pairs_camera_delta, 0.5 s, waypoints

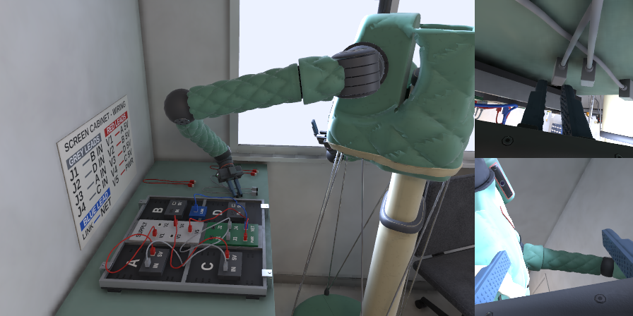R 395 -154 1523, -39 -66 -64, -79 -13 60, 110. L -1 157 1515, 34 87 -36, 89 -18 42, 18. Base. Camera 1664, 1 -91 -41

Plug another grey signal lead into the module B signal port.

R: position x=+0 y=+0 z=+0 rotation rx=+0.1 ry=+0.0 rz=+0.0 | L: position x=-11 y=+0 z=+23 rotation rx=+0.1 ry=-0.1 rz=+0.1
